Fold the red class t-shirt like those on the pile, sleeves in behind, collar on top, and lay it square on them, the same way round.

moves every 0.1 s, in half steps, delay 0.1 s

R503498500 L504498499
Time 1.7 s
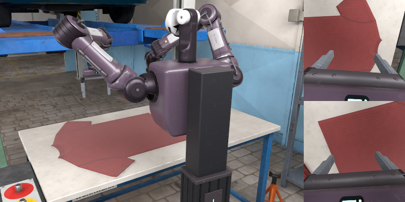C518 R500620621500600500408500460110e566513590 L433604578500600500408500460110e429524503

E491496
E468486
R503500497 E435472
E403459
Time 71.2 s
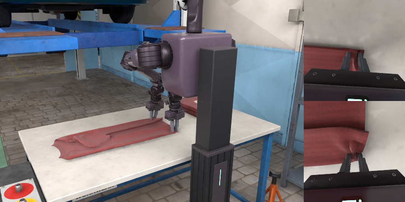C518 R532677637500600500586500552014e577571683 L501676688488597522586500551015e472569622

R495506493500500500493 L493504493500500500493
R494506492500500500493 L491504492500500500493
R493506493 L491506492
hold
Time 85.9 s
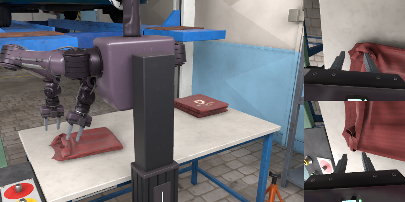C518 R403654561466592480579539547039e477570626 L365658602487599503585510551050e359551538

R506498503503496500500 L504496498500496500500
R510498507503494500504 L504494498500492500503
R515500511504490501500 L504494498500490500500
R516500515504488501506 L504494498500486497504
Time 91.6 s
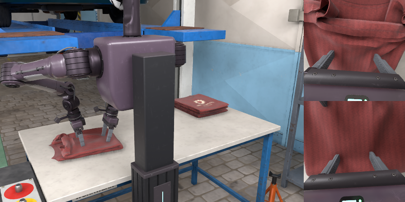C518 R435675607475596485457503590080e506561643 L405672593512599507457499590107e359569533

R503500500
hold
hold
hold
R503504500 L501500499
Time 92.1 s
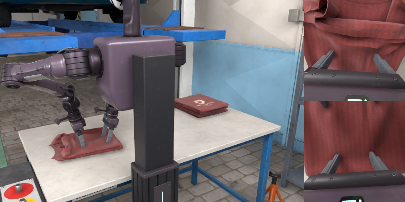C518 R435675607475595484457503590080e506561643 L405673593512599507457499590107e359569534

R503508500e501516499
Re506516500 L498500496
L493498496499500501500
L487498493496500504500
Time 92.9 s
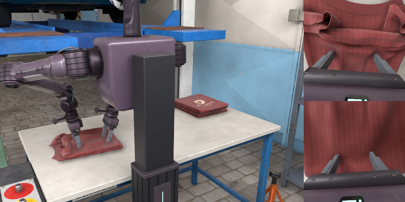C518 R435675607474595485457503590080e507563643 L398673589507600504457499590107e359568532

L474500487496500507500
L474500487497500506500e499492499
L474500487499500504500e497490494
L476498488497500503500
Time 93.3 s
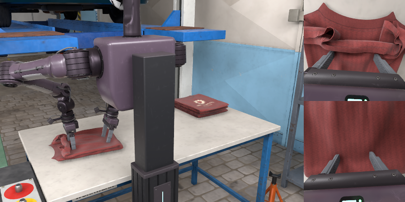C518 R435675607474595485457503590080e507563643 L392673587503600502458500591107e358566530

L475498485497500503500
L475500485499500504500
L475500485
L476498488499500501500
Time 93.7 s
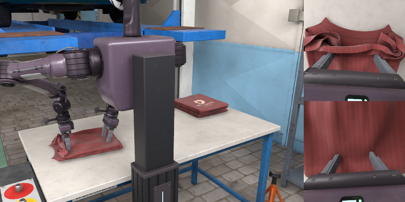C518 R435675607474595485457503590080e507563643 L386673584501600501457500591107e357565527

L476498488497500503500
L473500485
L471500484
L470500486
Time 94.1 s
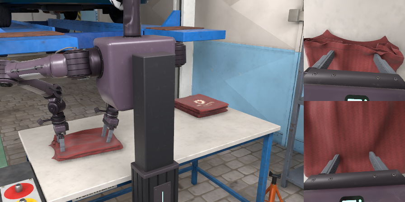C518 R435675607474595485457503590080e507563643 L380673581500600500458500591107e356565523

L467500483
L468500481
L471500484
R503504500500500500500 L474498487
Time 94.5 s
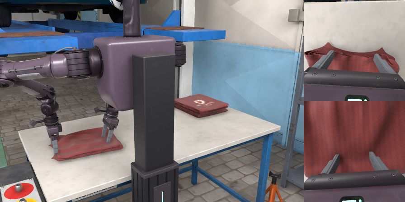C518 R435675607474595485457503590080e507563643 L373674578500600500458500591107e356564518

L480498489
L487498493
L494494497
L500482500
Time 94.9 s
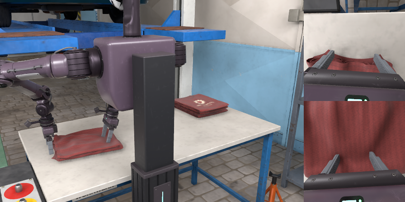C518 R435675607474595485457502590080e507563643 L369673576500600500458500591107e355563516

L503470500500500500496e499486499
L503464500e497478494
L504462498500500500492
L509464503
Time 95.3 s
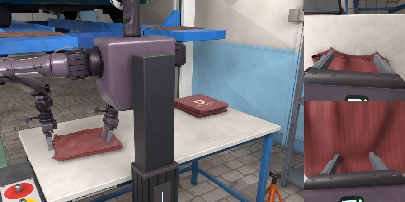C518 R435675607474595485457502590080e507563643 L369666576500600500458500591107e355559514

L516466506500500500488
L523466510
L529466513499500501497
L532470516
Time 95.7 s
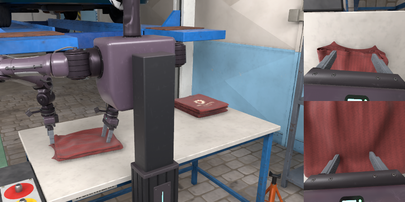C518 R435675607474595485457502590080e507563643 L375658579499600500458500591092e355558515

L532474516500500500500
L527478512
L520484508
L510492504
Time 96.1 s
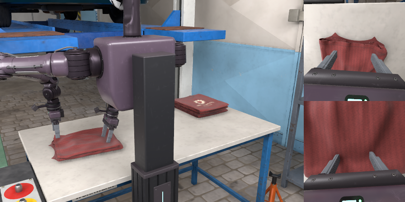C518 R435675607474595485457502590080e507563643 L379654581500600500457500590092e355557518

L504498501500500500497
hold
L503498500500500500497
L503498500500500500497
hold
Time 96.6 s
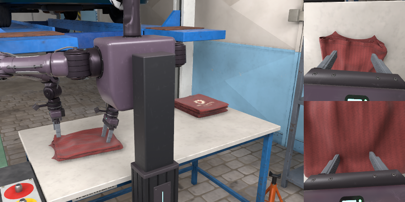C518 R435675607474595485457502590080e507563643 L379654581500600500457500590091e355557518

hold
hold
R503498500499502499500 L501498501500502500500
R503492500499504499500 L502498507499506501500
R504486498499506499500 L500496511499510501500
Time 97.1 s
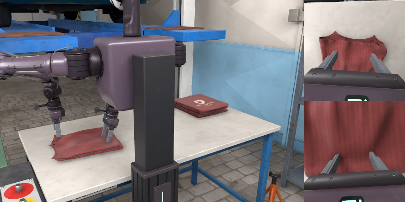C518 R435675607474596485458503591080e507563643 L379654582500600500459500591089e355557519

R503480497497508497497 L501496514500512500496
R503474497497510497500 L502496518500514500500
R504470496497512497500 L502496521499518501493
R504470493497514497500 L501496525499522501500
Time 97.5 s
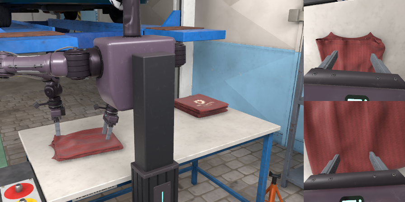C518 R436669607475596485465506593080e509560644 L379654586499600499470501595082e356556523

R504470493498516496500 L501496528499524501496
R503472491497520494500 L504496531500524503500
R504476487496524496497 L507496531500526503497
R505478480494526495500 L508496529499528501500
